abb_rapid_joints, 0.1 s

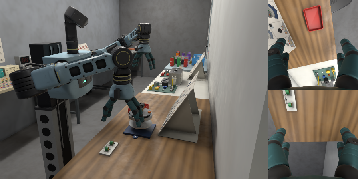R joints 128 79 -112 101 -80 104 -148, 425 -414 209, 0 0 -100, 99 -17 0, 112, tips 19 -66 131, 19 66 131, -19 66 131, -19 -66 131. L joints 118 44 -88 99 -66 107 -147, 431 171 294, -1 0 -100, -89 45 1, 112, tips 19 66 131, 19 -66 131, -19 -66 131, -19 66 131. Torso joints 644. Base. Camera 570 -1043 517, -15 94 -30, 99 16 0
T_ROB_R: MoveAbsJ [127.7,78.6,-111.7,101.2,-80.0,103.5,-148.0], vmax, fine, tool0;
T_ROB_R: g_MoveTo 111.7;
T_ROB_R: Set_thumb [18.6,-66.0,131.1];
T_ROB_R: Set_index [18.6,66.0,131.1];
T_ROB_R: Set_middle [-18.6,65.8,131.2];
T_ROB_R: Set_ring [-18.6,-65.9,131.1];
T_ROB_L: MoveAbsJ [117.9,44.0,-88.2,99.4,-65.7,107.1,-147.4], vmax, fine, tool0;
T_ROB_L: g_MoveTo 111.7;
T_ROB_L: Set_thumb [18.6,66.1,131.0];
T_ROB_L: Set_index [18.6,-66.2,131.0];
T_ROB_L: Set_middle [-18.6,-66.1,131.0];
T_ROB_L: Set_ring [-18.6,66.1,131.0];
Set_torso [643.7];
Set_base [0.0,0.0,0.0];

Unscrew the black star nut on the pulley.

T_ROB_R: Set_thumb [18.6,-65.8,131.2];
T_ROB_R: Set_index [18.6,65.7,131.2];
T_ROB_R: Set_middle [-18.6,65.7,131.2];
T_ROB_R: Set_ring [-18.6,-65.7,131.2];
Set_base [-0.1,0.0,0.0];
